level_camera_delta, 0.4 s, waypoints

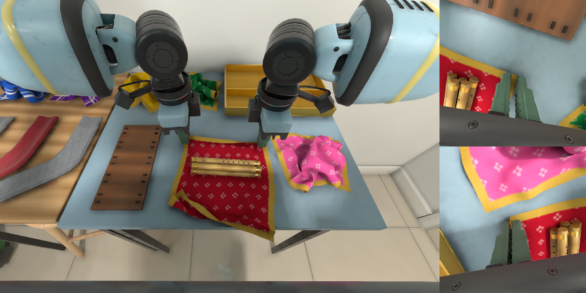R 101 347 265, 0 100 -1, -1 -1 -100, 2. L -82 339 273, 1 100 0, -6 0 100, 9. Base. Head 0 54. Camera 366, 0 81 58, 100 0 0

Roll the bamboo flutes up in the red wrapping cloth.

R500500500500500500502 L499504502500506500496
